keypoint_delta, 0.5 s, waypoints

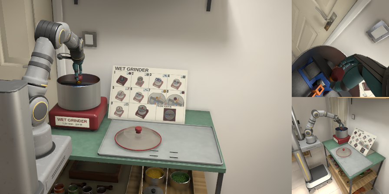R -327 462 1413, 1 100 -4, -5 4 100, 43, tips 12 11 105, 20 67 105, 5 67 106. Base. Camera 1506, 2 37 93, 100 -4 0

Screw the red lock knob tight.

R503495500549502548445497463t500500500i500501500m500501500 B500500500
